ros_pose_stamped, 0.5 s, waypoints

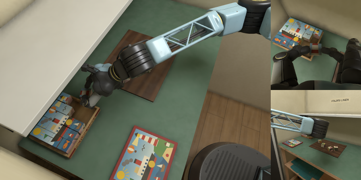R 852 245 117, 61 36 -71, 52 -85 2, 32, tips 0 -29 158, 30 111 168, 0 26 160, -30 111 168. Camera 482 459 738, 29 -45 -84, -83 -56 1
pose: {position: {x: 0.8516, y: 0.2451, z: 0.1171}, orientation: {x: -0.889, y: -0.254, z: -0.369, w: 0.096}}
gripper: {position: 0.0319}
thumb: {thumb_x: 0.0000, thumb_y: -0.0294, thumb_z: 0.1576}
index: {index_x: 0.0303, index_y: 0.1110, index_z: 0.1681}
middle: {middle_x: 0.0000, middle_y: 0.0258, middle_z: 0.1601}
ring: {ring_x: -0.0303, ring_y: 0.1112, ring_z: 0.1676}

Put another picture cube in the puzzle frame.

pose: {position: {x: 0.9075, y: 0.2780, z: 0.0995}, orientation: {x: -0.919, y: -0.088, z: -0.385, w: 0.022}}
gripper: {position: 0.0169}
thumb: {thumb_x: 0.0000, thumb_y: -0.0276, thumb_z: 0.1567}
index: {index_x: 0.0303, index_y: 0.1166, index_z: 0.1632}
middle: {middle_x: 0.0000, middle_y: 0.0227, middle_z: 0.1590}
ring: {ring_x: -0.0303, ring_y: 0.1111, ring_z: 0.1676}
